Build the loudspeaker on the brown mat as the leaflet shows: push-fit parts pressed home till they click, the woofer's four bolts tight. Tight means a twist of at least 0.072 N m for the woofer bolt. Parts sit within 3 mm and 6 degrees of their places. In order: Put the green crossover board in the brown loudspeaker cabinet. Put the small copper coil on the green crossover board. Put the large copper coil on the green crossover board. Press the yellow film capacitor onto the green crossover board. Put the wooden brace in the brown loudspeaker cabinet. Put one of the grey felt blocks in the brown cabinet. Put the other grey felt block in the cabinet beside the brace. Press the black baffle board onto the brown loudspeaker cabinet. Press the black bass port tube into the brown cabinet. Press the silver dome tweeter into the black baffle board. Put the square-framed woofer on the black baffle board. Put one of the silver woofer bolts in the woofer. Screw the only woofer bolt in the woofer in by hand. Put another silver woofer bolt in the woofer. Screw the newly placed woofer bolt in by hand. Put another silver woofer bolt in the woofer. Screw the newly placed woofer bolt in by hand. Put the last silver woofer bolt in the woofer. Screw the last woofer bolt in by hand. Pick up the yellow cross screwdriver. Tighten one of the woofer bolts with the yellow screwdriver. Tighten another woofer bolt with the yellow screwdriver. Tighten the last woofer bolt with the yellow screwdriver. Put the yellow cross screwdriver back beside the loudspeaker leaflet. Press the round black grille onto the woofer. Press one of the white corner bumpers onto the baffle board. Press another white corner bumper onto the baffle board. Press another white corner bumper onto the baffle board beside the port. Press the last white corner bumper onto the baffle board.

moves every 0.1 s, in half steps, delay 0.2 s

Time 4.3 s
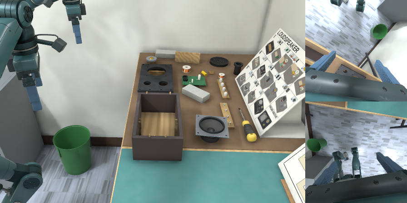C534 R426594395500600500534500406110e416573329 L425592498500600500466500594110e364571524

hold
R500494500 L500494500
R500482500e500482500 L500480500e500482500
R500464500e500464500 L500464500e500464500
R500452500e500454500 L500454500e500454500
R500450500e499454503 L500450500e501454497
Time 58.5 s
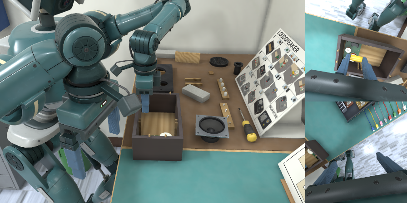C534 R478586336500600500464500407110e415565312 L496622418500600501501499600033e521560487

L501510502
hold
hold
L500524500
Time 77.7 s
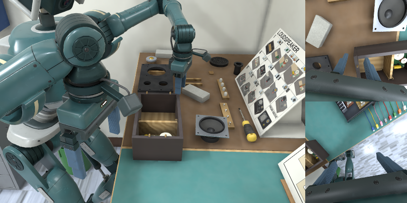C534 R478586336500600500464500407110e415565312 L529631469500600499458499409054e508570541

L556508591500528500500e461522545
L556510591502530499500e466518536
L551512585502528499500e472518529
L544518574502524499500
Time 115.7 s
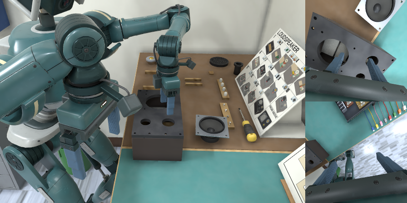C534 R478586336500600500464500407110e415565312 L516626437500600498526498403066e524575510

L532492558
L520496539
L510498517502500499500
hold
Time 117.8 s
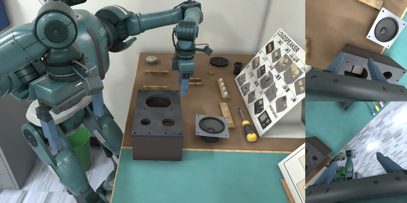C534 R465586351500600500448500414110e399565338 L528624453500600499509499400066e539576528

hold
hold
L516502521500500500496
L536504543
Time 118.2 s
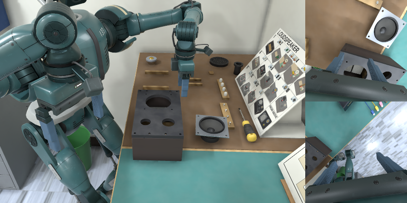C534 R465586351500600500449500414110e399565338 L528624453500600499509499400066e539576527

L552506564
L562508575
L564510580
L565510582
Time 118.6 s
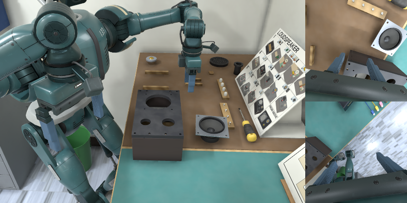C534 R465586351500600500449500414110e399565338 L538626466500600498509498400062e535579541

L567508581
L565508582502500499500
L565508582
L567508581
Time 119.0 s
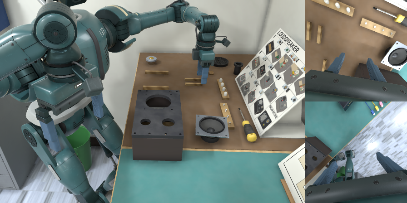C534 R465586351500600500448500414110e399565338 L552628484500600499509499400062e527583554

L567508581
L567508581
L566508580e481498520
L567508581
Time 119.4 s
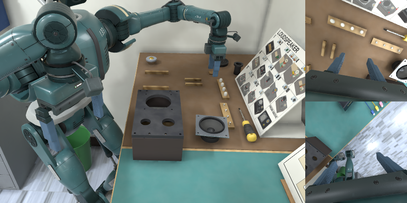C534 R465586351500600500448500414110e399565338 L568630504499600499509499400062e522584562

L567508581
L565510582
L567508581
L567508581
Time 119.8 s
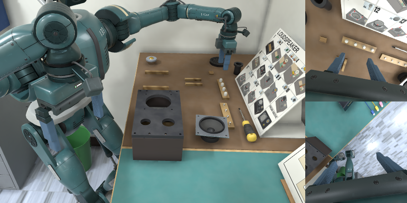C534 R465586351500600500448500414110e399565338 L580631520499600499509499400062e520584564

L566508580504500498500
L566508580
L564508576
L562508575
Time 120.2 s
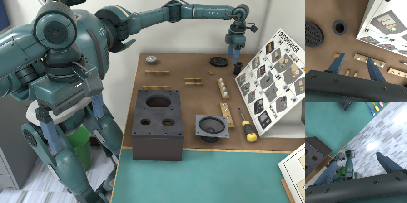C534 R465586351500600500448500414110e399565338 L595633538499600499509500400062e524585560

L550506559
L536504538
L520502519
hold
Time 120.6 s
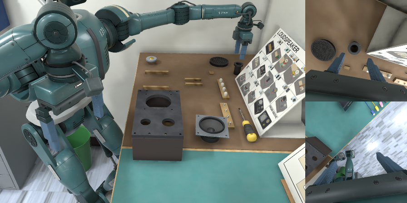C534 R465586351500600500448500414110e399565338 L605634551499600499509499400062e531584550

hold
hold
L500516500
L500534500
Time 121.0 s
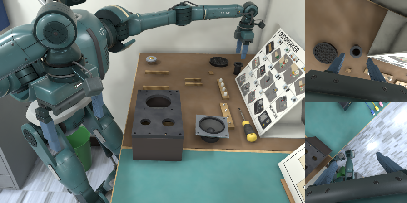C534 R465586351500600500448500414110e399565338 L606635552500600500509500400062e531584549

L500544500
L502544499
L502538499
L500528500
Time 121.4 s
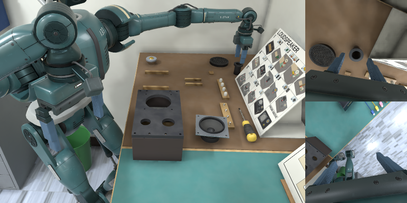C534 R465586351500600500449500414110e399565338 L606643552500600500509500400062e531588549

L500516500
hold
hold
hold
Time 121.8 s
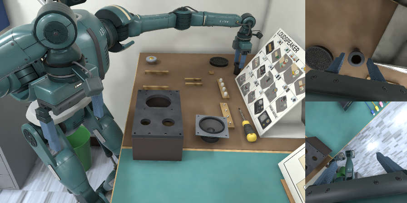C534 R465586351500600500449500414110e399565338 L606647552500600500509500400062e531589549

L500498500499500498460
L500498500499500498460
L500500500500500500460
L499500498500500500460
L500500500500500500460
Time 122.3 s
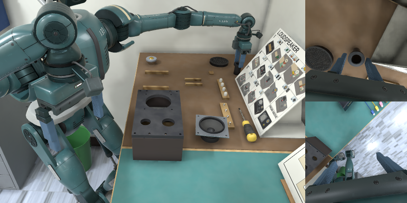C534 R465586351500600500448500414110e399565338 L606647552501600500509500400043e531589549

L501500502500500500460
L502500499500500500490
L499500498500500500490
L496488497500500500490
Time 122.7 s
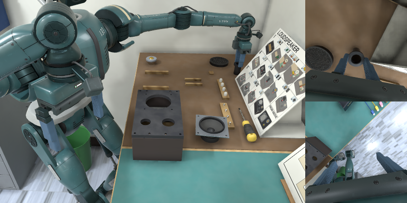C534 R465586351500600500448500414110e399565338 L606647552501600500509500400042e531589549

Re500500500 L495464494e495480509
L482454475
L458464449
L442476432500502500500
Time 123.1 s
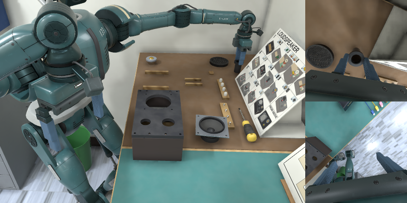C534 R465586351500600500448500414110e399565338 L603640548501600500509500400042e529586553

L433478423
L431478418499502503500
L430476416
L429476414498502501500
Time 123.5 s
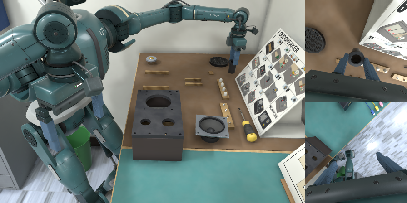C534 R465586351500600500448500414110e399565338 L591636533501600500508500400042e521585562

L427476415498502501500
L429478414
L429476414499502503500
L429476414e511488486
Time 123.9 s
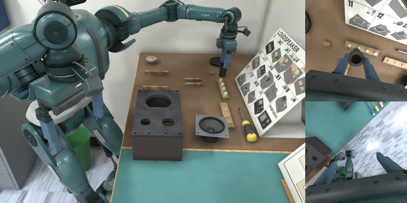C534 R465586351499600500448500414110e399565338 L574630512501600500506500400042e520585564

L430478416e516486482
L431478413498502501500e521488475
L429478414
L429476414
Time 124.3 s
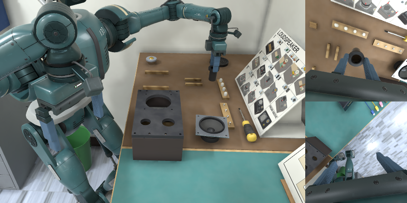C534 R465586351499600500448500414110e399565338 L560626496501600500505500400042e523583560

L430476416499502503500
L431476415
L431478415500502500500e534474436
L430476416500502500500
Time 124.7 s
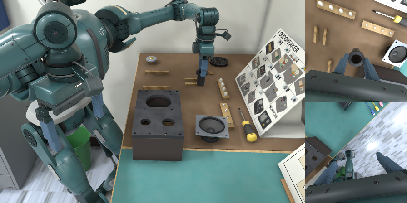C534 R465586351500600500448500414110e399565338 L545620477501600499504499400042e530580550

L430476416
L430478416499502503500
L430478416
L430476416498502501500
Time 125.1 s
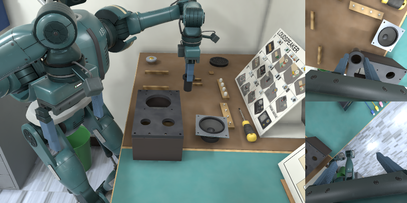C534 R465586351500600500448500414110e399565338 L530615459501600500503500400042e537574532

L430476416
L430476416500502500500
L430478416500504500500e489466397
L431478418e480466401
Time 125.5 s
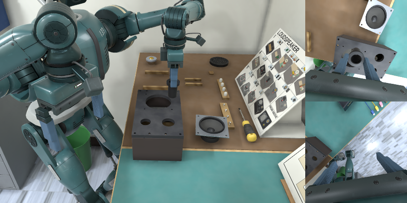C534 R465586351500600500448500414110e399565338 L513610438501600500501500400042e539568510

L430476416
L435486422498502501500
L450516441
L471542463
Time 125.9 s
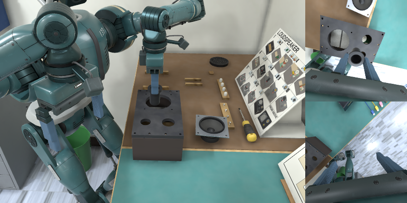C534 R465586351500600500448500414110e399565338 L498606421501600500500500400042e533562488

L487552482
L496546495
L501526502
hold
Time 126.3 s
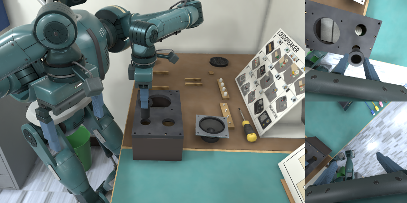C534 R465586351500600500449500414110e399565338 L496616417500600499499499400042e532565482

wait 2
L500500500
hold
L500502500
L502502499
L502504499
